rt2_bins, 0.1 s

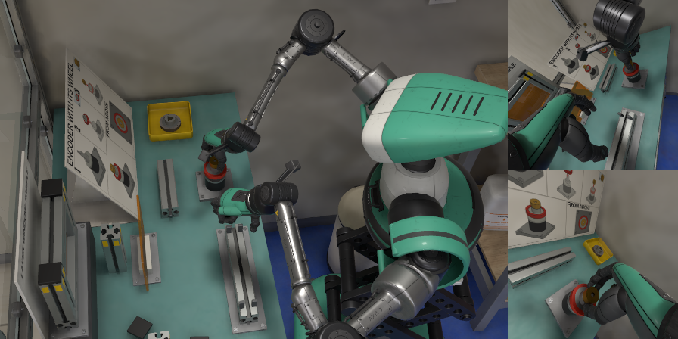R 508 -182 109, 0 0 -100, 58 -82 0, 28, tips 15 26 125, 24 68 126, 6 68 125, -10 40 66, -22 40 59. L 440 65 203, 0 0 -100, -87 49 0, 68, tips 15 -5 125, 24 -88 126, 6 -88 126, -10 -40 66, -21 -39 60. Base. Camera 437 942 1502, -2 -62 -78, -100 -2 4

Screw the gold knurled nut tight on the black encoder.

0 128 128 128 128 128 125 233 130 144 119 127 119 125 127 120 125 128 128 127 128 128 127 128 128 128 128 128 128 75 128 128 128 128 128 128 128 128 128 128 128 128 128 128 128 128 128 128
